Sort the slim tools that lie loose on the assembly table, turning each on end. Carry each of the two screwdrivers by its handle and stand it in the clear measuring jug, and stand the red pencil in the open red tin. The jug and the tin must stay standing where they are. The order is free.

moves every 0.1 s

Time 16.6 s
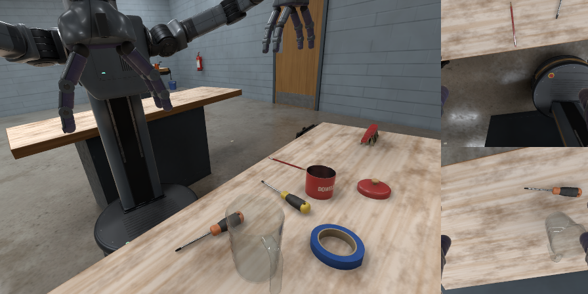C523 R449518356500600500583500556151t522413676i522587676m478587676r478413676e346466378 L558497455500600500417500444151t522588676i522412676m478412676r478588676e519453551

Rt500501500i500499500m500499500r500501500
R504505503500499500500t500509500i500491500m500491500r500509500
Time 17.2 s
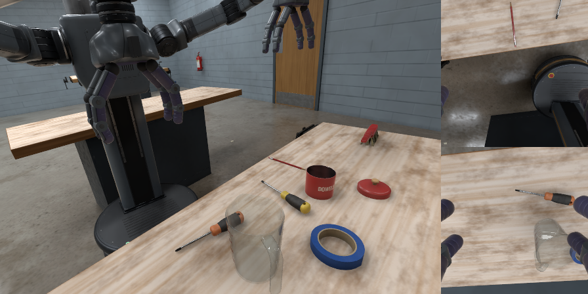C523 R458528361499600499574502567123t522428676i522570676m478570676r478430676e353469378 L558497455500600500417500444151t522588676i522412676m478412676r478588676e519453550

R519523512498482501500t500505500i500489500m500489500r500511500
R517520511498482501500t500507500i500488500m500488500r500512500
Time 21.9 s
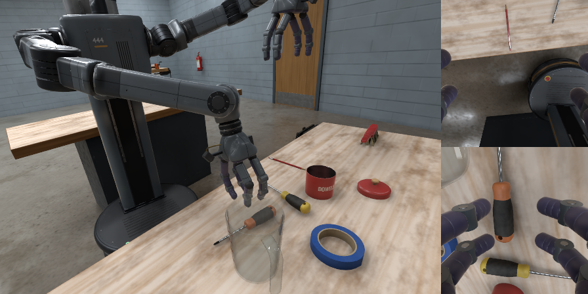C523 R510587380516597482452523585047t522467676i522533676m478533676r478466676e396496399 L555503447500600500420500440133t522576676i522424676m478424676r478576676e520454546

R475458507502500502500 L483535462501486500500t500495500i500511500m500511500r500489500
R468460500503500503500 L483537461501481501500t500495500i500511500m500511500r500489500
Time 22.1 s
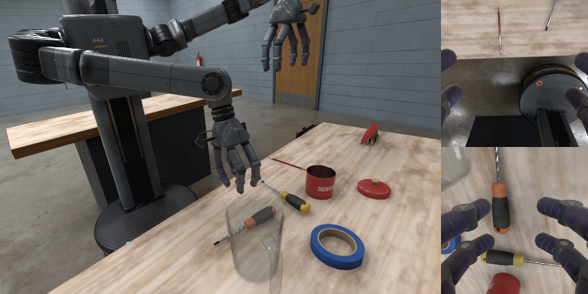C523 R504577382515597483452522585047t522467676i522533676m478533676r478466676e390490393 L551511439499600502426501433122t522572676i522431676m478431676r478569676e521453539

R462467490504500503500 L483538460500478501500t500494500i500511500m500511500r500489500
R458474483504500504500e465483479 L482537459499477501500t500493500i500511500m500511500r500489500
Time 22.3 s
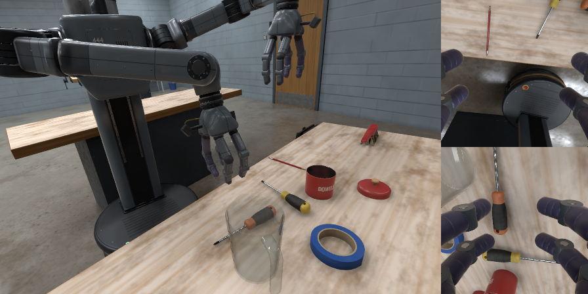C523 R496570381514598485451520585047t522467676i522533676m478533676r478466676e383486388 L548520431498600502438501421112t522569676i522437676m478437676r478563676e522453532

R456479478504500504500 L482537459500476501500t500492500i500511500m500511500r500489500
R456482477504500504500 L483537460500476501500t500491500i500511500m500511500r500489500e500510464
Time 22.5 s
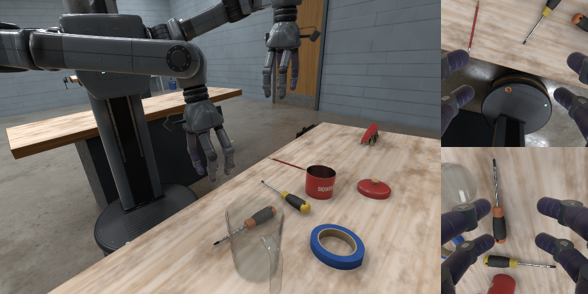C523 R487565377512598487451517585047t522467676i522533676m478533676r478466676e374483384 L543528422497600503454501411100t522564676i522444676m478444676r478556676e521454523

R455484475504500504500 L483538461499476501500t500491500i500512500m500512500r500488500e500517465
R455483475504500504500 L483538460499476501500t500491500i500512500m500512500r500488500e497514465
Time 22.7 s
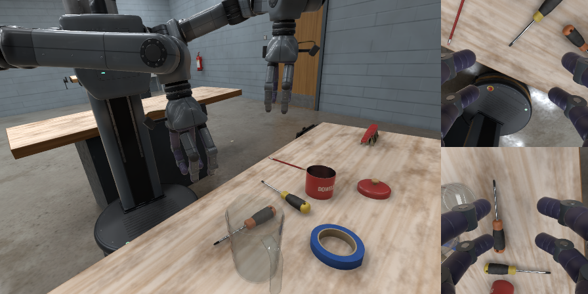C523 R477561372510599490450514586047t522467676i522533676m478533676r478466676e365482380 L540536413495600503470501404087t522557676i522451676m478451676r478549676e521457515

R456482475504501504500 L483537460499476501500t500491500i500505500m500505500r500495500
R456483475504501504500 L482537460499477501500t500491500i500505500m500505500r500495500
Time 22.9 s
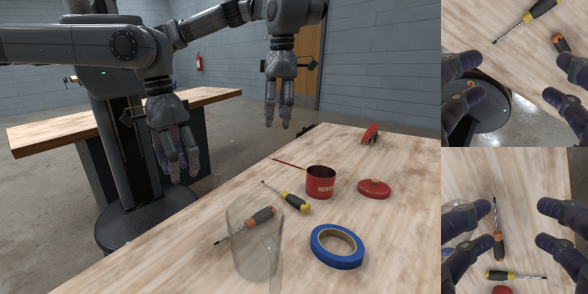C523 R467557366508599492451511586047t522467676i522533676m478533676r478466676e357480378 L536544404494600502488501401075t522552676i522457676m478457676r478543676e520460506

R455484475504500504500 L483538461498477501500t500489500
R455483475503500504500 L484539461498476501500t500497499i500507499m500507499r500493499
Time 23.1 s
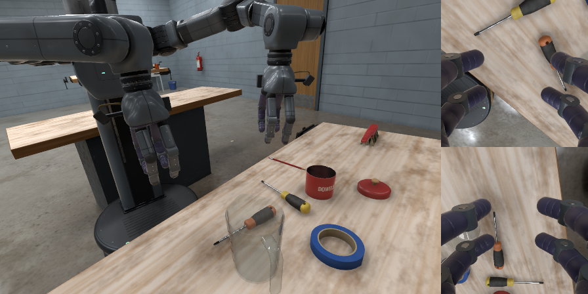C523 R457554361505600495451507587047t522467676i522533676m478533676r478466676e349479377 L531553396493600501506501400067t522545676i522459676m478459676r478541676e518464497

R455483475503500504500 L485542464499476501500t500487497i500522495m500522495r500478495
R456483476504500504500 L486545468498477501500t500497500i500503500m500503500r500497500
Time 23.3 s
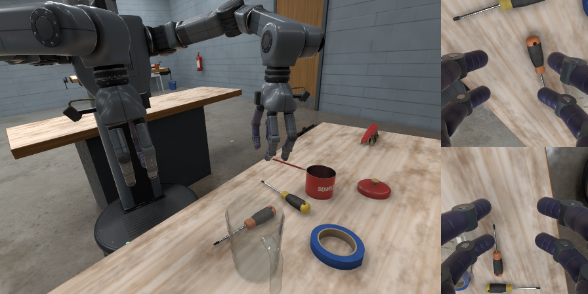C523 R447550356503600496450505587047t522467676i522533676m478533676r478466676e341478377 L528562388491600499524501403055t522541675i522467675m478467675r478533675e515470489

R458485477 L489549474498480501500t500498501i500494501m500494501r500506501
R462486479502500502500 L491551480498484501500
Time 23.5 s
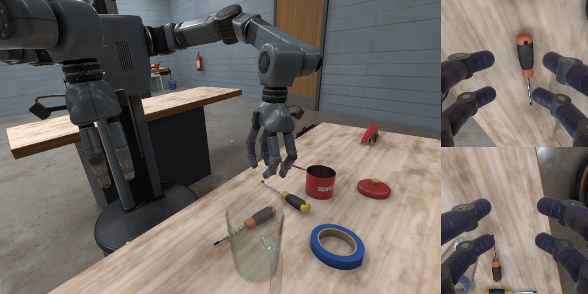C523 R438547351502600499450502587047t522467676i522533676m478533676r478466676e334477377 L525573382490600498539501408053t522539676i522466675m478466675r478534675e512476483

R471488484e480493502 L494551486498489500500
R480492489 L497547491498494499500
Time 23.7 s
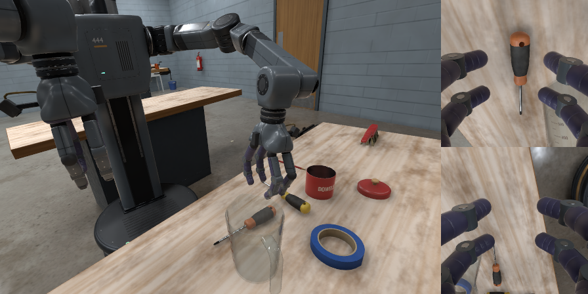C523 R431544347501600500450501587047t522467676i522533676m478533676r478466676e329475378 L523584379490599496547501412058t522539676i522462676m478462676r478538676e509483479

R490496495 L499537495499497499500
L501526498
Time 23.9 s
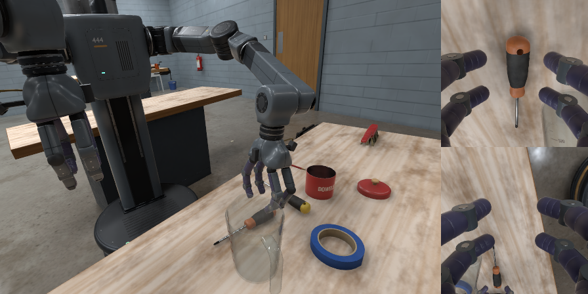C523 R428543346501600500450500587047t522467676i522533676m478533676r478466676e327475378 L523593378490599496549501413059t522539676i522461676m478461676r478539676e507489477

R500499500 L501513499
hold
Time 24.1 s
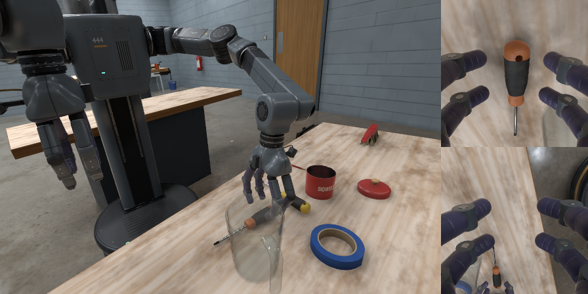C523 R428543346500600500450500587047t522467676i522533676m478533676r478466676e327475378 L523597377491599496549501413059t522539676i522461676m478461676r478539676e506491476

hold
hold
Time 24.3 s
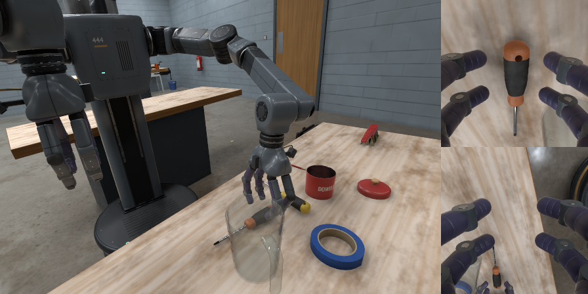C523 R428543346500600500450500587047t522467676i522533676m478533676r478466676e327475378 L523596377491599495549500413059t522539676i522461676m478461676r478539676e506491476

L501506500t500497500i500502500m500502500r500498500
L502513499499499500500t500495499i500506499m500506499r500494499
